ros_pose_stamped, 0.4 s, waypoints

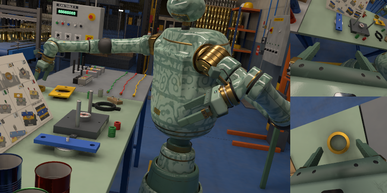R 614 -555 61, 26 -18 -95, -56 -83 0, 102. L 309 462 215, 59 -55 -59, -60 -79 14, 110. Base. Camera 791 1164 470, -42 -87 -25, -91 40 13
right_pose: {position: {x: 0.6136, y: -0.5550, z: 0.0608}, orientation: {x: 0.944, y: -0.290, z: 0.151, w: 0.047}}
right_gripper: {position: 0.1022}
left_pose: {position: {x: 0.3090, y: 0.4617, z: 0.2153}, orientation: {x: 0.855, y: -0.256, z: 0.404, w: 0.202}}
left_gripper: {position: 0.1100}
base: {forward: 0.0000, left: 0.0000, turn_left: 0.000}

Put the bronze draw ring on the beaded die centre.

right_pose: {position: {x: 0.6216, y: -0.5560, z: 0.0188}, orientation: {x: 0.944, y: -0.290, z: 0.152, w: 0.047}}
left_pose: {position: {x: 0.3093, y: 0.4617, z: 0.2151}, orientation: {x: 0.855, y: -0.256, z: 0.404, w: 0.202}}
base: {forward: 0.0000, left: 0.0000, turn_left: 0.001}
